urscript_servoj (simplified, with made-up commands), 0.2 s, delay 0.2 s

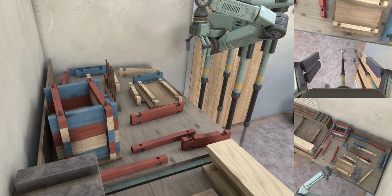R joints -97 112 54 125 -130 -104 -38, 494 129 1050, -1 1 -100, -3 -100 -1, 120. Torso joints 617. Base. Camera 1238 874 1340, -46 -75 -47, -85 52 1
servoj([-1.6973, 1.9541, 0.9381, 2.1790, -2.2611, -1.8181, -0.6682])
rq_move(0)
set_torso([0.617])
set_base([0.000, 0.000, 0.0000])

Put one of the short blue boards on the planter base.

servoj([-1.4330, 1.9694, 1.0341, 2.2411, -2.2175, -1.6934, -0.8903])
set_torso([0.618])
set_base([0.000, 0.000, 0.0001])
